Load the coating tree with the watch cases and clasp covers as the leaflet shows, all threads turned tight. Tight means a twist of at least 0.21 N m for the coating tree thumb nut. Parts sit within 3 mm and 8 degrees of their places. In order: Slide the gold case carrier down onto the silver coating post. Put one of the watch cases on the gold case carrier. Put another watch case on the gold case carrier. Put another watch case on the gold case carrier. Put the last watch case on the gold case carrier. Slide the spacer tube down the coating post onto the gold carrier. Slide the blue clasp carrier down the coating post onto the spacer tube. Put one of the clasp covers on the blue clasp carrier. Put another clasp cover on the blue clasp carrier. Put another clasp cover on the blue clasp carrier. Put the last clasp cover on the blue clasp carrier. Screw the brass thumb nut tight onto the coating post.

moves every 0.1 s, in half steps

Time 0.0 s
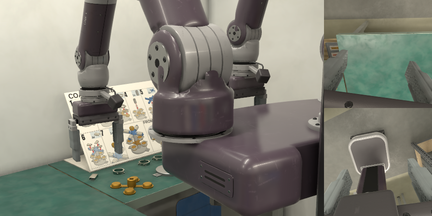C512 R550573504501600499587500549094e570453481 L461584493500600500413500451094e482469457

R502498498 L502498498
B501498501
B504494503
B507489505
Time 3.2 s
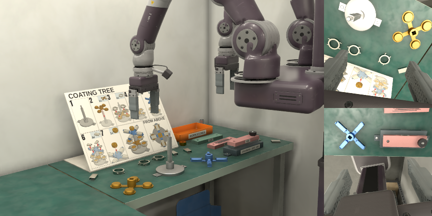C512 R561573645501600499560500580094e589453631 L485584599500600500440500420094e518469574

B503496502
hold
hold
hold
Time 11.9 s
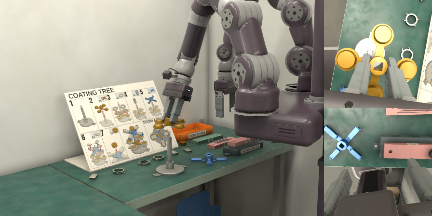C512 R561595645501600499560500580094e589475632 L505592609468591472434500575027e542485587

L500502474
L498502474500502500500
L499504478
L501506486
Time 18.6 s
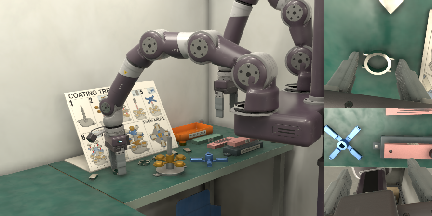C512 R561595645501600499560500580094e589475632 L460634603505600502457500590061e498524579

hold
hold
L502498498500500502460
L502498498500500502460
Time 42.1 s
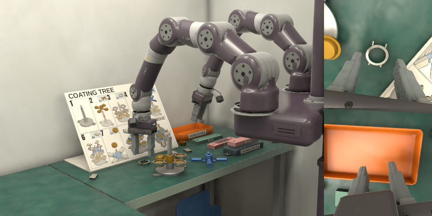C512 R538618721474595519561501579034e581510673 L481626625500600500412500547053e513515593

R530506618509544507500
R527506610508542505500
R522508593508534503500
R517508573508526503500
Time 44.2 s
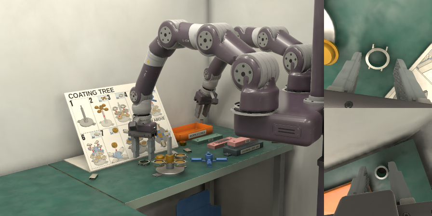C512 R545621752480591535587500550034e584525684 L481630624501600500413501549053e512517594

L502522498
L500518498
L500512498
L500506498
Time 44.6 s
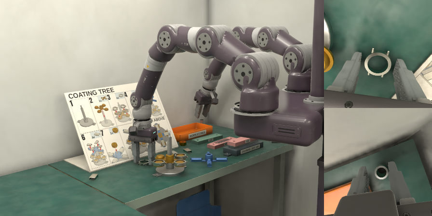C512 R545621752480591535587500550034e584525684 L481634624501600499413501549053e512520595

L500502498
hold
hold
L502498498500502502460
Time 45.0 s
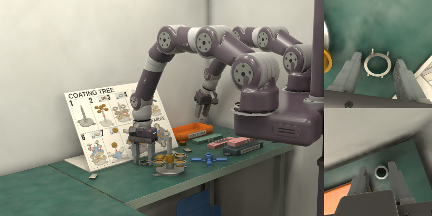C512 R545621752480591535587500550034e584525684 L481634624500600500413500549052e512521595

L502498498500502500460
L502498498500500500460
hold
L500498498
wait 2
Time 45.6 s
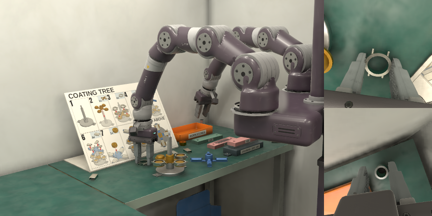C512 R545621752480591535587500550034e584525684 L481634625500600499413500549040e512521595

L500490498
L502478498
L502460496
L504446494500502500500
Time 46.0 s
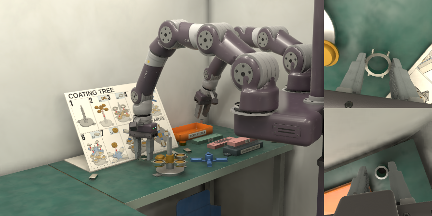C512 R545621752480591535587500550034e584525684 L481628624500600500413500549040e513517594

L511438489500508498500
L523438482500514496500
L536452474498522496500
L546470465498528496500
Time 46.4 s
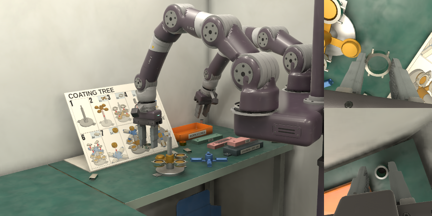C512 R545621752480591535587500550034e584525684 L487616620501600499420501560040e517505590

L548488463498530494500
L544500465496530494500
L532506472496522496500
L521506483498514498500
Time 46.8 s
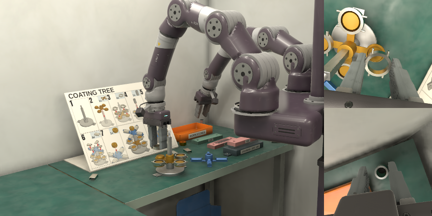C512 R545621752480591535587500550034e584525684 L496616614504600496433505574040e520500588

hold
hold
hold
R502504498 L500506496500502500500
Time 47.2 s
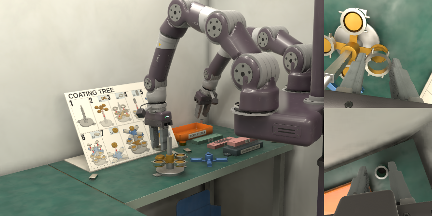C512 R545622752480591535587500550034e584525684 L496617614504600496435506576040e520500589

R504514498 L502516496
R506524496 L500518498502502500500
R506528496 L500516498502502502500
R502526498 L500514498
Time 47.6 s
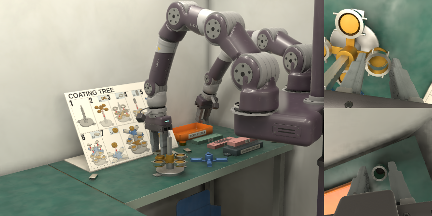C512 R546627752480591535587500550034e584528685 L496621613503600496436505577040e519503590

R502522498 L502512498
R502514498 L502510496
R500508498500500500466 L502510496
R500502498 L500508498
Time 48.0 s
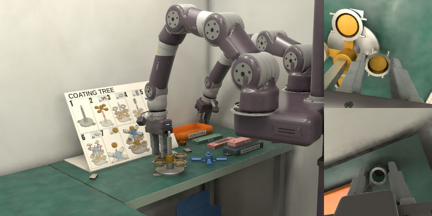C512 R546631752480591535587500550023e584532685 L497624613503600496436505577040e518505590

L500504498
L500502498
hold
hold
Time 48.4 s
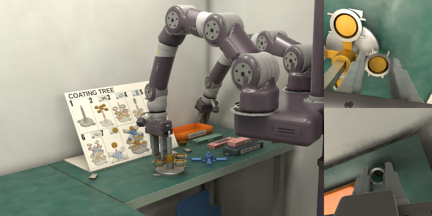C512 R546631752480591535587500550023e584532685 L496625613503600496436505577040e518506591

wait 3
L502498498500500500510
L502498498500500500506
hold
hold
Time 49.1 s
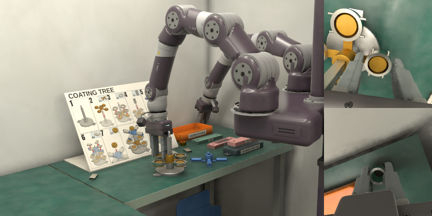C512 R546631752480591535587500550023e584532685 L497625613503600496436505577046e518506591

R502492498 L500492498
R502484498 L500482498
R500466494 L500464496
R497450488 L500440496
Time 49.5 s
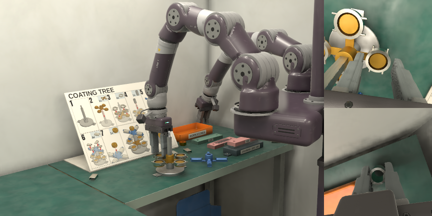C512 R546628751480591535587500550023e584529685 L496620613503600496436505577046e519503589

R494438472 L502418496
R489436453 L500398498
R481442431 L491394493
R476456409 L481408483
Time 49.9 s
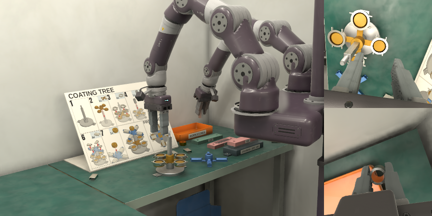C512 R544615742480591536587500550023e583514678 L496600613503600497436504577046e526489582

R471468394 L462436472
R466476384 L441464460502500500500
R466480380 L424494449
R468480378 L412516438502500502500
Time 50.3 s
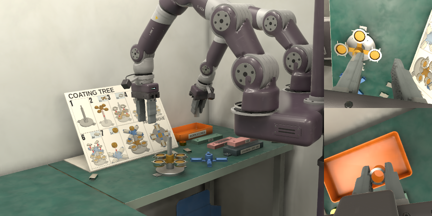C512 R537609718480591536587500550023e579503664 L484591605503600498436504577046e522486575

R470480380 L405528434502500504500
R468482378 L405534434502500504500
R470482378 L416532441502500504500
R470482380 L433530452502500504500
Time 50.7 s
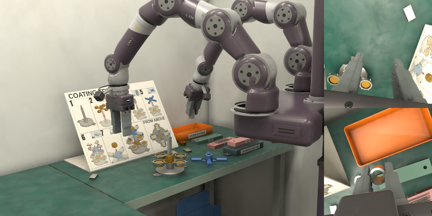C512 R530605692480591536587499550023e579498646 L464598591502600500436502577046e509494568

R470480382 L454524467
R470480382 L473516480500500504500
R470482382 L487508491
R470482380e488486443 L496502496e496506500
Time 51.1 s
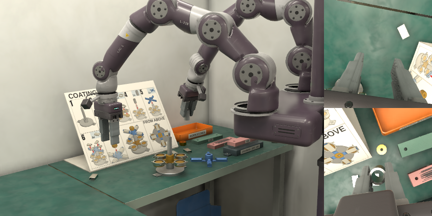C512 R523600667480591536587499550023e579496631 L456602585501600500436500577046e505498566

R470480380 L500500500
R470480382
R468480382
R470482382
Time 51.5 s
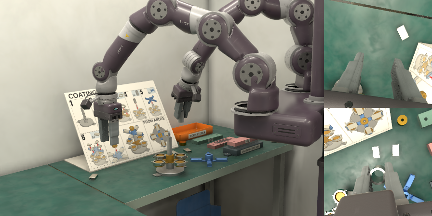C512 R516596641481591536587499550023e577494618 L456602585500600500436500577046e504499566

R470480384496500502500
R472480386
R475482397
R478486415
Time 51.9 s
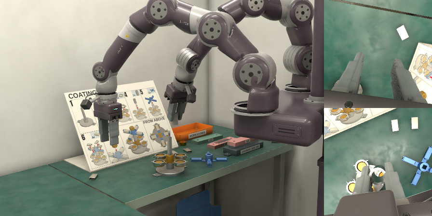C512 R510592617480591536587500550023e574495607 L456602585500600500436500577046e504499566

R486490437
R491492460
R497494480
R499496492
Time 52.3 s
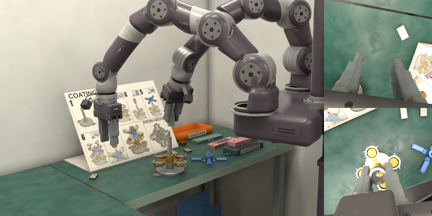C512 R507590607480591535587500550023e572496602 L456602585500600500436500577046e504499566

hold
hold
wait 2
R504498502 L504496502
R506498504
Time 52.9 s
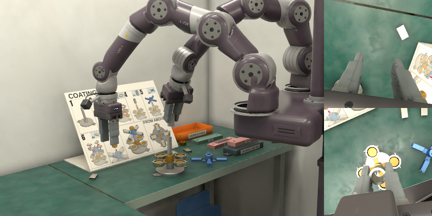C512 R508591607480591535587500550023e572496602 L456602586500600500436500577046e505499566

L504498502
hold
hold
hold
R500498496
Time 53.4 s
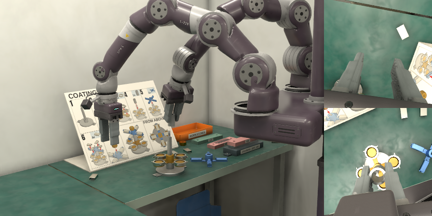C512 R508591607480591535587500550023e573496602 L456602586500600500436500577046e505499566

R498500494
R495502490
R495506488
R497506490
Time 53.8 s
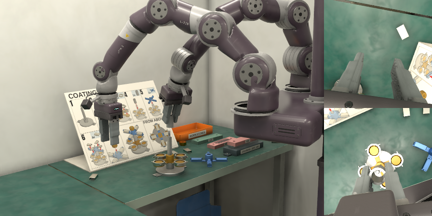C512 R506592605480591535587500550023e571497601 L456602586500600500436500577046e505499566

R500508494
R500516498
R502522500
R502524500
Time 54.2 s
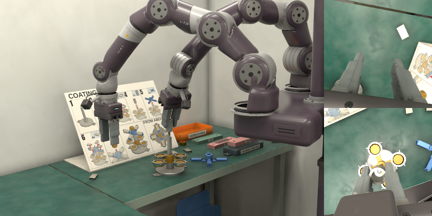C512 R506595604480591535587500550023e570500600 L456602586500600500436500577046e505499566

R502526500500498500500
R502522500
R504522500
R504526500
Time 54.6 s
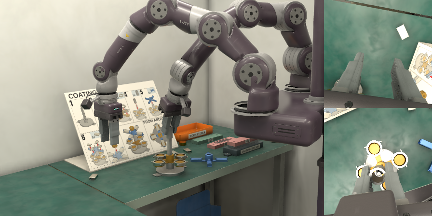C512 R506601604480591535586499550023e568503600 L456602586500600500436500577046e505499566

R502530500
R502538500
R502542500
R502540500
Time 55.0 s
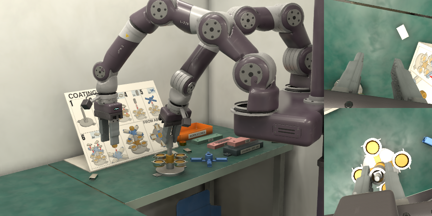C512 R506610604480591535586499550023e565509599 L456602586500600500436500577046e505499566

R502532500
R504522500
R504512500
R502504500
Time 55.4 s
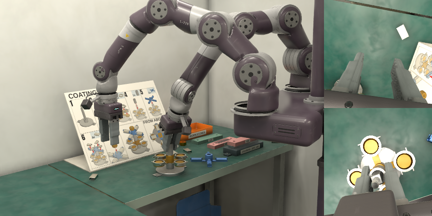C512 R506615604480591535586500550023e564513598 L456602586500600500436500577046e505499566

hold
hold
R502500500500500500511
hold
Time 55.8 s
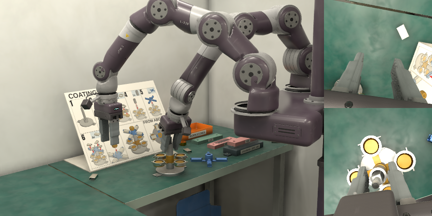C512 R506616604480591536586499550034e563513598 L456602586500600500436500577046e505499566

hold
R504498502
R504494502
R504484502
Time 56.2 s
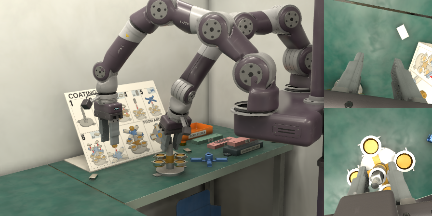C512 R506615604480591536586499550034e563513598 L456602586500600500436500577046e505499566

R502468500
R502448500
R504428500
R504410502
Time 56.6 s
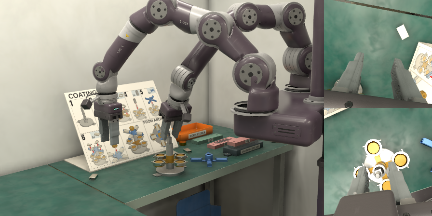C512 R506602604480591535586500550034e567505599 L456602586500600500436500577046e505499566

R508410505498500500500
R519428511496498496500
R529458518494496494506
R542492525489494493500
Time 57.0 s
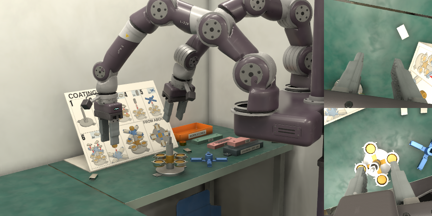C512 R510590607481593531585500553040e574494603 L456602586500600500436500577046e505499566

R554528534485492491500
R565556540483490489500
R571572543483490487500
R573578545481488485500
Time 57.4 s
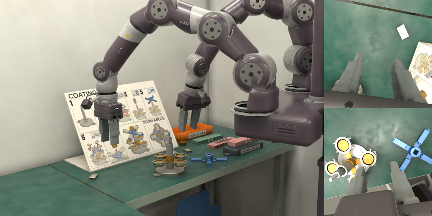C512 R524603616488598517581500559040e576493610 L456602586500600500436500577046e505499566

R573576543481488485500
R571572541483490487500
R565564538487490489500
R552552531489492489500
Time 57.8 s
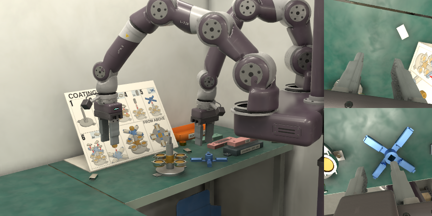C512 R539618625497600504576500565040e573498619 L456602586500600500436500577046e505499566

R538538522491494493500
R525524514496496496500
R517512509498498498500
hold
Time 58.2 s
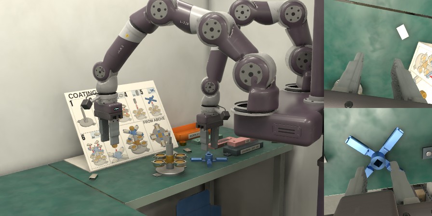C512 R543623627500600500574500567040e570501624 L456602586500600500436500577046e505499566

hold
hold
hold
R500506502
R500512502500500498500
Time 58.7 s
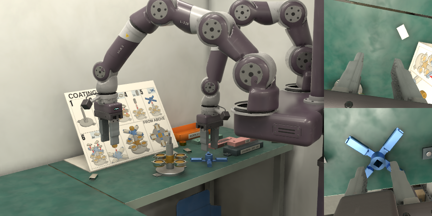C512 R543624628500600500574500567040e570502624 L456602586500600500436500577046e505499566

R498518502500502498500
R500522502
R502522502
R502518502
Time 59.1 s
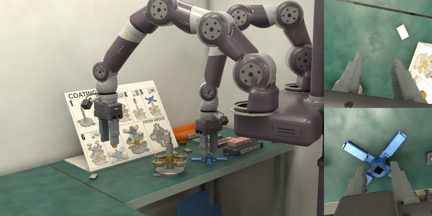C512 R543629628501600500575499566040e567506625 L456602586500600500436500577046e505499566

R502512500
R502506500
R502502500
hold
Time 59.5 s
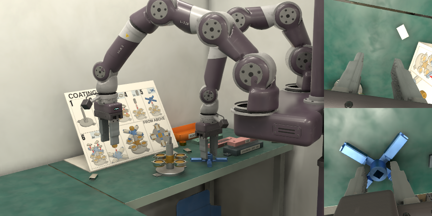C512 R543631628501600500575499566040e566508625 L456602586500600500436500577046e505499566

R502500500500500502460
hold
hold
hold
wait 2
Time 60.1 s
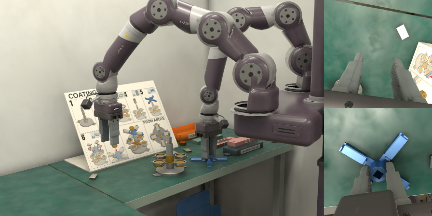C512 R543631628500600500575500566027e566508625 L456602586500600500436500577046e505499566

R502490500
R502478500
R502458500
R502438500
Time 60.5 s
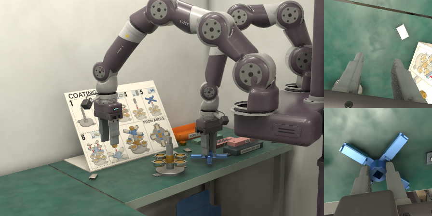C512 R543626628500600500575500566027e569504624 L456602586500600500436500577046e505499566

R502416502
R502400500500502498500
R496396496500504498500
R487402493500508498500
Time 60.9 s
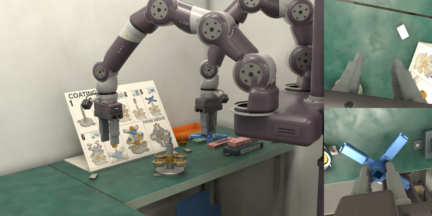C512 R542606628500600500576500565027e579489623 L456602586500600500436500577046e505499566

R473418484500520498500
R456436473498530500500
R435460460498542500500
R419478453498552500500
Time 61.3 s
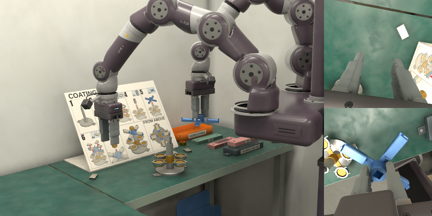C512 R532592622501600500589499546027e580485619 L456602586500600500436500577046e505499566

R412490448500558502500 L502498500
R412496448500558502500
R425498457498548502500
R444498466498538504500
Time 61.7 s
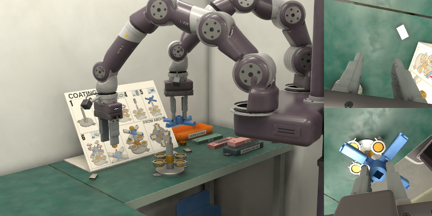C512 R513591611502600500600498507027e568492614 L456602586500600500436500577046e505498566

R462498476498526504500
R479498487498516502500
R492498495500508502500
hold
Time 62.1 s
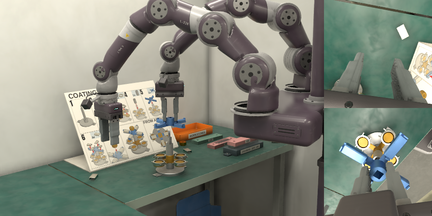C512 R507591608500600500600500493027e565495613 L456602586500600500436500577046e505498566

hold
hold
R502498496
R499498490
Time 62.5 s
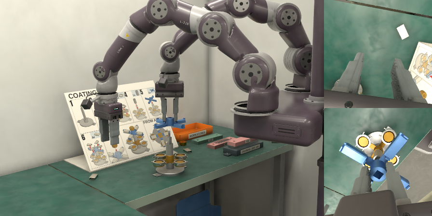C512 R507591607500600500600500493027e565495612 L456602586500600500436500577046e505498566

R499500486500498500500
R499502484
R499504484
R499506488
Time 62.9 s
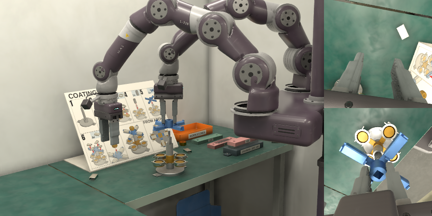C512 R506592603500600500600500494027e564496611 L456602586500600500436500577046e505498566

R502510494
R502512498
R502516500
R502518502
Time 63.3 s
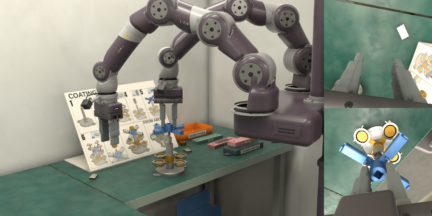C512 R506596603500600500600500494027e563498610 L456602586500600500436500577046e505498566

R504518502
R504516500
R502514500
R502514500
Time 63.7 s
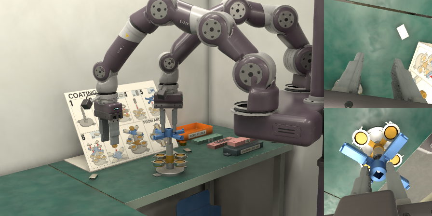C512 R506600603500600500600500494027e561500610 L456602586500600500436500577046e505498566

R504514502
R504516502
R502518500
R500516500
